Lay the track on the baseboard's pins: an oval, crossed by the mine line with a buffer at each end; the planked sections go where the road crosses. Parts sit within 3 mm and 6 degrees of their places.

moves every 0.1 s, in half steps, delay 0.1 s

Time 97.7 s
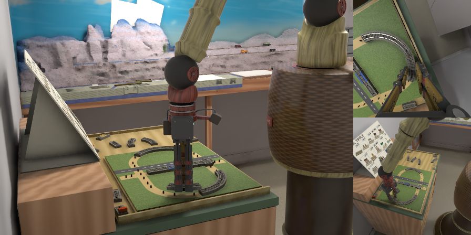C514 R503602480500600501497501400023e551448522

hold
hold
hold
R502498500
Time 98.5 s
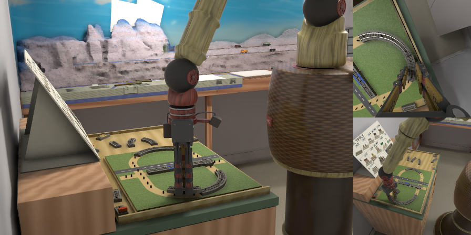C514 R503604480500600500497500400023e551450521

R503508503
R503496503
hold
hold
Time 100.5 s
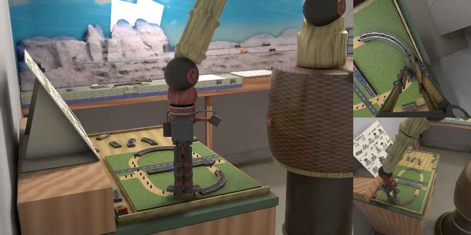C514 R503603480500600500497500400023e551449522

hold
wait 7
R502498500
R502502500500500498500
R502506502
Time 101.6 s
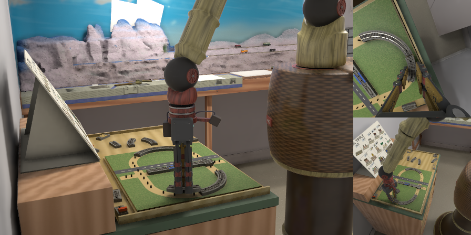C514 R503603480500600500497500400023e551449521

R502508502
R503510503
R503508503
R503504503
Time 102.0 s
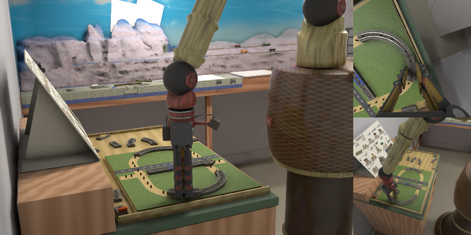C514 R503606480501600500497500400023e550451521

hold
hold
R502496502500500502510
R502496502500500502506
R503496503500500500500
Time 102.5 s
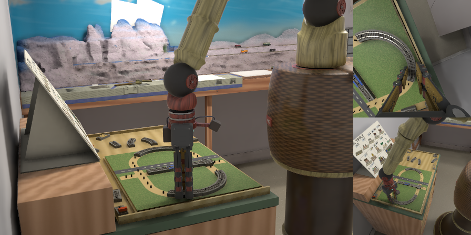C514 R503606480500600500497500400023e550451521

hold
hold
hold
hold
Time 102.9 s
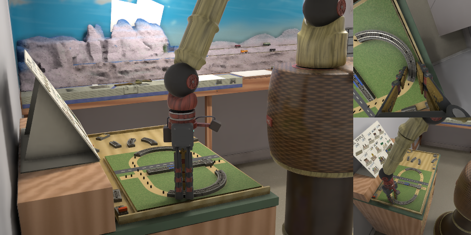C514 R503606480501600500497500400030e550452521

R502496500
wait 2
R502496502
hold
R502486502
R500476502
R481464492500492500500
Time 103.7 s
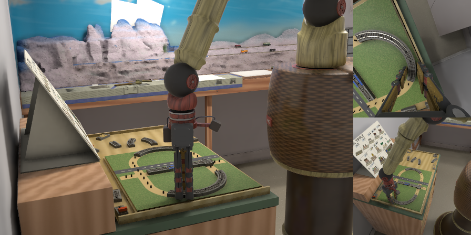C514 R503605480501600500497500400030e551450521

R455462480500482500484
R426468463500472500500
R410482455500468500500
R400494451500466500500
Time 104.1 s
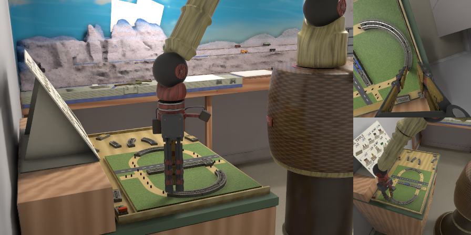C514 R492599474501600501512500401030e546455520

R400498451500466502500
R410504455497468503500
R424510463497472503500
R452518477498480502500
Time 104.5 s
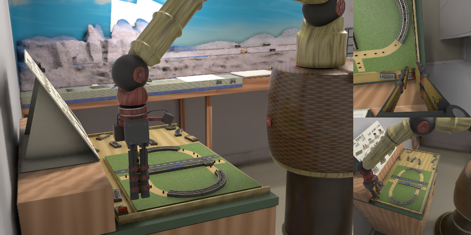C514 R471600464501600501535500406013e538471517

R477520491500490502500
R494512499500496502500
hold
hold
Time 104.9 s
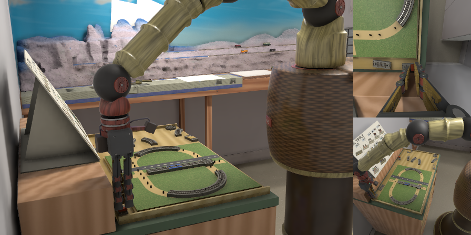C514 R466604461501600501542500409013e536477516

hold
R503498503
R503502503
R503506503
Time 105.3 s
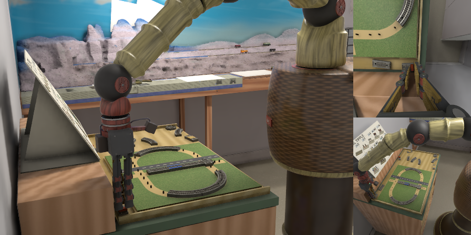C514 R466604461501600501542500409014e536478516

R503506503
R504506501500500502486
R502502500
R503500503
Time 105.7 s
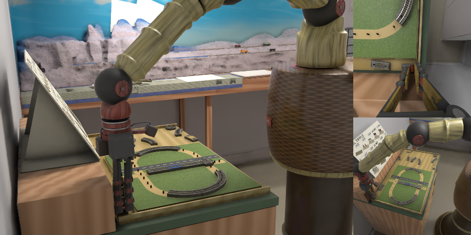C514 R466607461500600501542501409014e536479515

hold
hold
R502496502
hold
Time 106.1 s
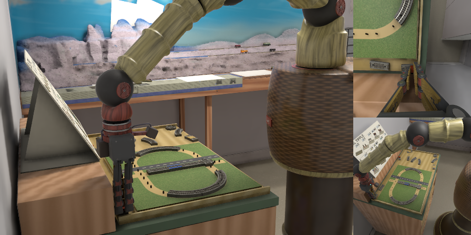C514 R466607461500600501542501409007e536479516

hold
R503484503
R505472505498498500500
R515452518498490500500
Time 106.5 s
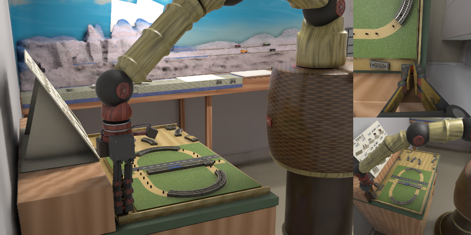C514 R466606461500600501542501409007e536479516

R530446533500480500500
R544450551500470500500
R557468566500464498500
R564486574500462498500
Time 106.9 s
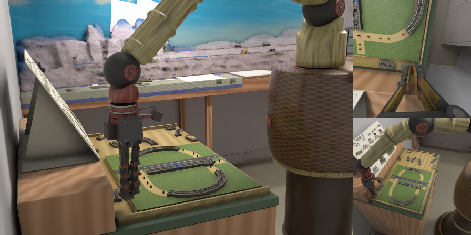C514 R472597469499600500556500417007e541460521

R564494574502460498500
R566498574502460498500
R564496574502460500500
R566496574500462500500
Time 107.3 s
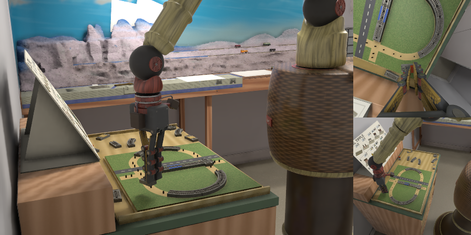C514 R486596484500600500577500437007e546448528

R566496574500462498500
R564496574500460498500
R564496574502460498500
R564498574502460500500
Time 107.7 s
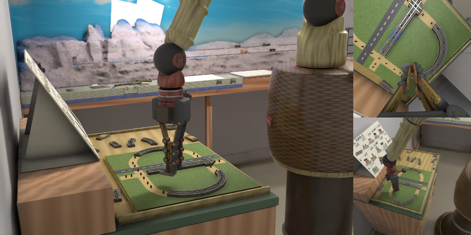C514 R499596499500600499592500461007e551439535

R566498574502462500500
R566496574500462498500
R564496574500462498500
R564498574500460498500
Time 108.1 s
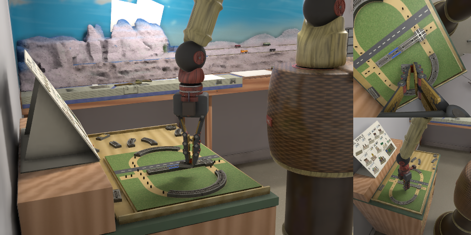C514 R512596514500600500599500488007e555432542

R566498574502460500500
R564498574502460500500
R564500572500462498500
R557506566500466498500
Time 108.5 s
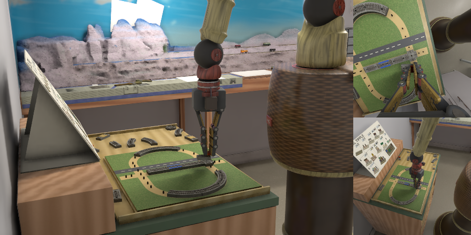C514 R525596529500600500598500518007e559428548

R547510556500470500500
R531514536502480500500
R516516518502490500500
R507510508
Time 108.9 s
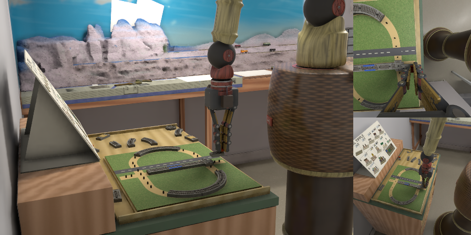C514 R534598539500600500594500535007e559429551

R503502503
hold
hold
hold
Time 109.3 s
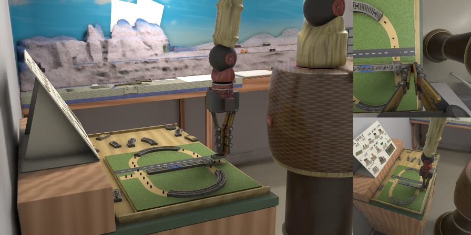C514 R534600539500600500593500536007e559429551

R502500502
R502504502
R502506502
R502508500
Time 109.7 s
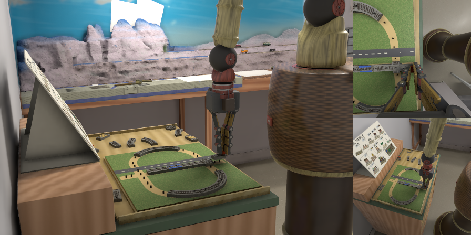C514 R534601539500600500593500536007e558430551

R502508500
R502508502
R502506502
hold
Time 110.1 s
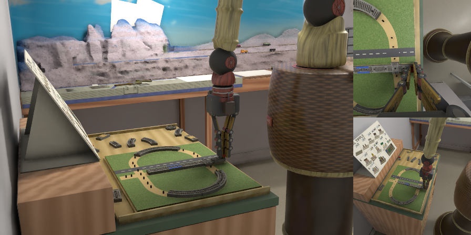C514 R534603539500600500593500536007e557432550

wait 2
R502496502500500500510
R502496502500500500508
hold
R502498502
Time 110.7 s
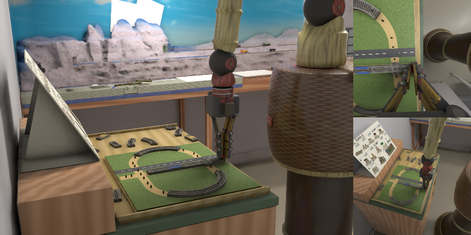C514 R534603539500600500593500536007e557432550

hold
hold
hold
hold
R502486502
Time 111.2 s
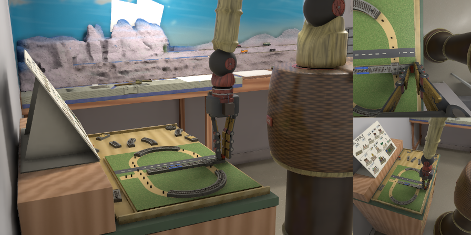C514 R534603539500600500593500536015e557432550

R501476506
R492474527498502500500
R480478553498508500520
R470486581500512500500
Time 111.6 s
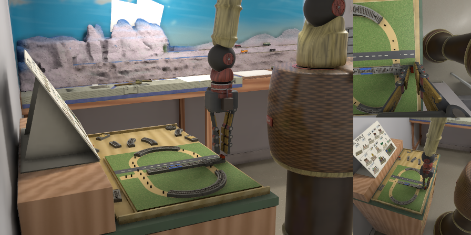C514 R532599544500600500594500533015e557428555

R464492597500514500500
R462496604500514500500
R461496604502514500500
R463496602502514500500
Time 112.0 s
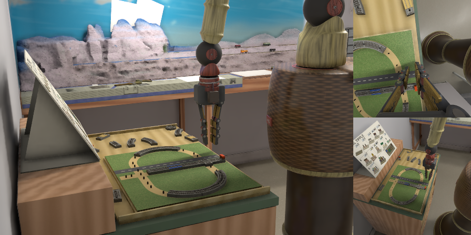C514 R524598564501600499597500524023e553428570

R463496602502516500500
R462498604502516500500
R460498606504516501500
R461498604502514500500
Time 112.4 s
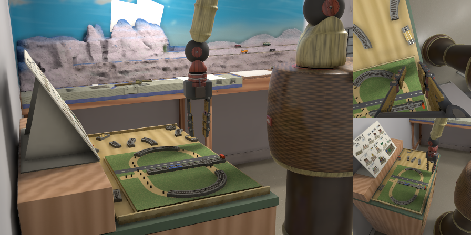C514 R515598585501600499599500513035e549430585

R461498604502514500500
R461496604502516500500
R461498604504516501500
R461502602502514500500
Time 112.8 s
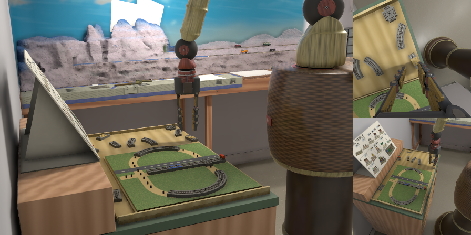C514 R507598607501600499600499502035e547432599

R462506598502514500500
R467518583502512502500
R477528565502510500500
R488528536504506501500
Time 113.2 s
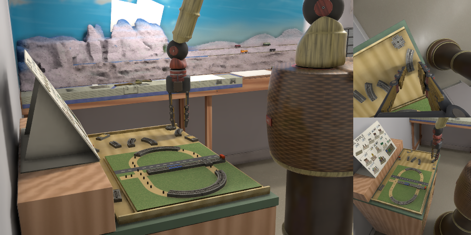C514 R500603625501600499600499493035e544439610

R495522513504504501500
R502512498
hold
hold
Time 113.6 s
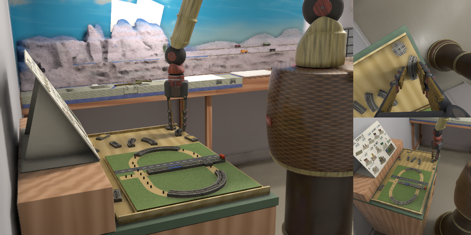C514 R499606627501600500600499492035e542442611

hold
hold
R501498496
R501498494
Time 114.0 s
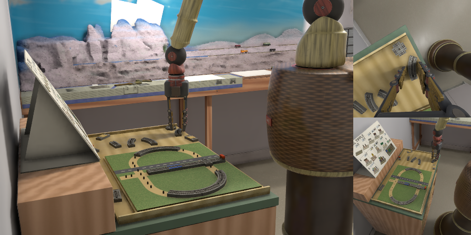C514 R499606627500600500600500492035e542442611

hold
hold
hold
hold
R500502498
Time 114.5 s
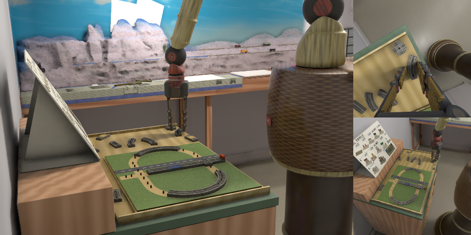C514 R499606626500600500600500492035e542442611

R501506496
R503508497
R502508498
R502506498500500502483
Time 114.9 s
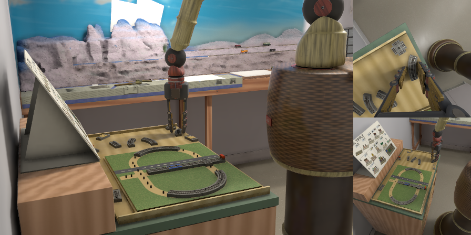C514 R499608626500600500600500492035e541444611

R502504498
hold
hold
hold
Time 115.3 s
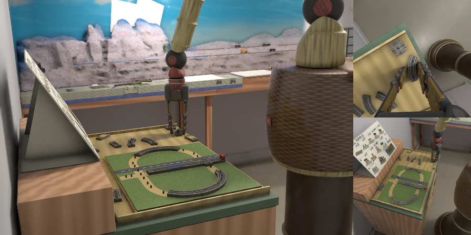C514 R499609626500600500600500491029e541444611

hold
hold
hold
hold
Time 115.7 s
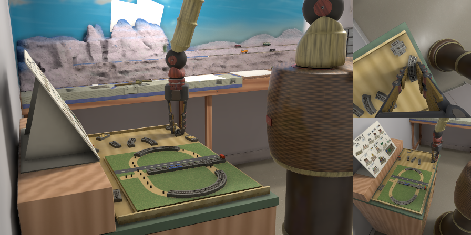C514 R499609626500600500600500492026e541444611

R502486498
R501474496500500500490
R495458485
R489450467
R479456440500498498500
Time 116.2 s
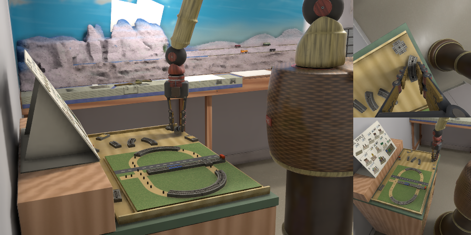C514 R498604624499600500600500492026e543439608

R467470417
R460484403500498500500
R457492400
R461496401498498502500
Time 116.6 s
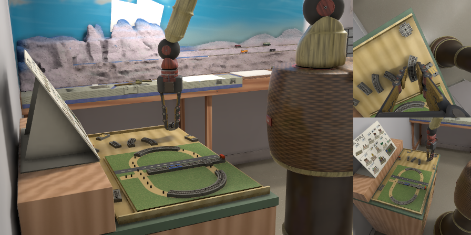C514 R491599607500600501600500493026e540437595

R462498403498498500500
R462498403498498500500
R460496403498498502500
R458496403498498502500
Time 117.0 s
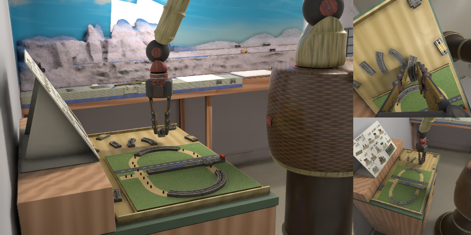C514 R482599586501600501600499494026e537440583

R460496403498498502500
R462498403
R460496405498498502500
R460498405
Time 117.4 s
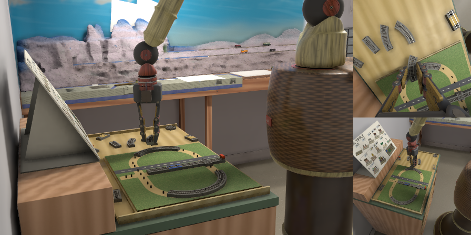C514 R473599566500600500600500495026e533443571

R461500409498498500500
R466506421
R473510437500498502500
R484514462
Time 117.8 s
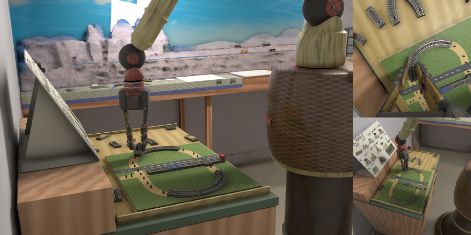C514 R465600547501600500600499497026e530450561

R496514483
R500508498
hold
hold
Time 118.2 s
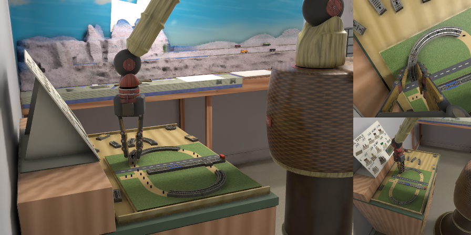C514 R463603543500600500600500497026e529452559

hold
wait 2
R501496504
R503494505
R503494505
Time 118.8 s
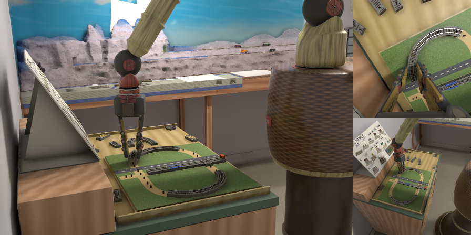C514 R463603544500600500600500497026e529452560

hold
hold
hold
R502498502
R503502503498498500500
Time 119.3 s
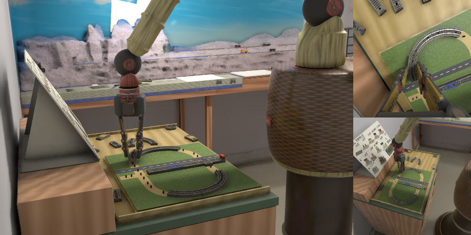C514 R463603544500600500600500497026e529452560

R503506503
R502508502
R502506502
R502506502
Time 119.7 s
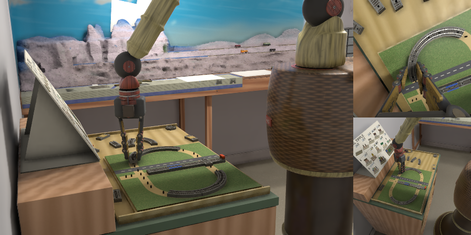C514 R463605544500600500600500498026e529454560

R502506502
R502504502
R502500502
hold
